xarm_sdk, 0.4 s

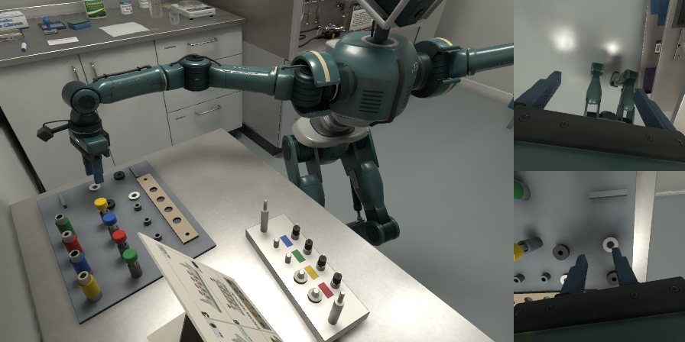R 44 -818 69, 7 -14 -99, -89 -45 0, 38. L 377 177 289, 0 0 -100, 0 -100 0, 110. Base. Camera 775 -654 606, -72 28 -63, 35 94 3
right.set_servo_cartesian([43.9, -818.0, 68.8, -179.9, -8.9, -63.5])
right.set_gripper_position(295)
left.set_servo_cartesian([376.9, 177.2, 289.3, 180.0, -0.1, 0.0])
left.set_gripper_position(850)
base.move(0.0, 0.0, 0.0)

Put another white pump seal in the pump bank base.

right.set_servo_cartesian([30.6, -831.5, 49.5, -180.2, -9.1, -64.1])
left.set_servo_cartesian([377.0, 177.2, 289.3, 180.0, -0.1, 0.0])
base.move(0.0, 0.1, 0.0)
